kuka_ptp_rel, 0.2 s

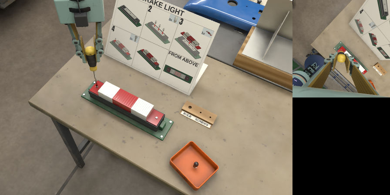R joints 6 29 110 1 41 136, 721 -66 236, 0 1 -100, 61 -79 -1, 31. Torso joints 148. Camera 286 -509 890, 49 26 -83, 51 -86 3

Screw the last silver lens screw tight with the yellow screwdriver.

PTP_REL {A1 0.08, A2 -0.61, A3 -0.11, A4 0.27, A5 0.39, A6 -1.87}
GRIP(22.6)
